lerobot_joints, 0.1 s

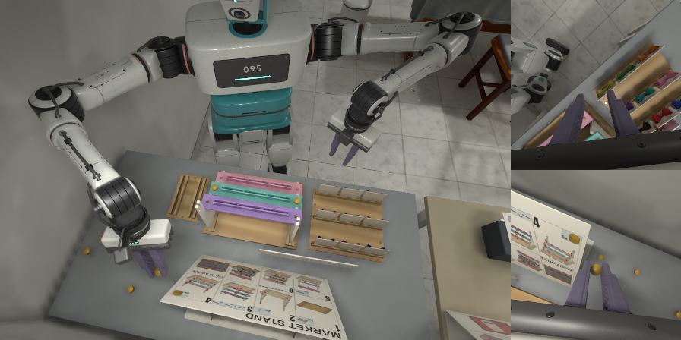R joints 107 48 -102 87 86 -75 -137, 608 -292 1045, 38 -2 -92, -5 -100 0, 19. L joints 126 63 -118 132 105 -84 14, 329 250 1008, 0 0 -100, 77 63 0, 40. Torso joints 386. Base. Camera 723 -49 1730, -47 4 -88, 12 99 -2
{"right_j1.pos": 107.1, "right_j2.pos": 48.0, "right_j3.pos": -101.9, "right_j4.pos": 87.4, "right_j5.pos": 86.3, "right_j6.pos": -74.8, "right_j7.pos": -137.2, "right_grip.pos": 15, "left_j1.pos": 125.9, "left_j2.pos": 63.0, "left_j3.pos": -117.6, "left_j4.pos": 132.0, "left_j5.pos": 104.8, "left_j6.pos": -83.7, "left_j7.pos": 13.6, "left_grip.pos": 31, "t1.pos": 386.4, "forward.pos": 0.0, "left.pos": 0.0, "turn_left.pos": 0.0}

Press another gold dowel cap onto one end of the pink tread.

{"right_j1.pos": 107.4, "right_j2.pos": 47.8, "right_j3.pos": -101.0, "right_j4.pos": 91.6, "right_j5.pos": 86.3, "right_j6.pos": -75.3, "right_j7.pos": -136.3, "right_grip.pos": 0, "left_j1.pos": 125.9, "left_j2.pos": 63.1, "left_j3.pos": -117.6, "left_j4.pos": 132.1, "left_j5.pos": 104.8, "left_j6.pos": -83.7, "left_j7.pos": 13.6, "left_grip.pos": 31, "t1.pos": 386.4, "forward.pos": 0.0, "left.pos": 0.0, "turn_left.pos": 0.0}
